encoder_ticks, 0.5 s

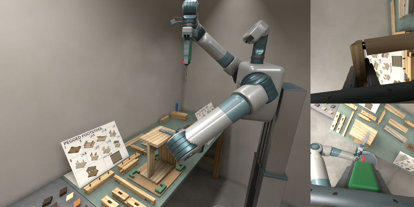R joints 128 1 -79 86 128 -102 94, 419 114 748, 1 1 -100, -2 -100 -1, 42. L joints 59 35 -122 120 -55 -85 23, 560 78 284, 93 -36 1, 1 0 -100, 18. Torso joints 931. Base. Camera 305 1106 823, 27 -91 -31, -96 -28 1
3508,2062,1152,3024,3503,891,3117,42,2714,2445,657,3419,1421,1082,2312,18,931,0,0,2048

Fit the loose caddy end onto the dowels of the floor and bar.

3506,2062,1151,3014,3501,886,3108,32,2708,2434,643,3380,1423,1096,2342,0,930,0,0,2048
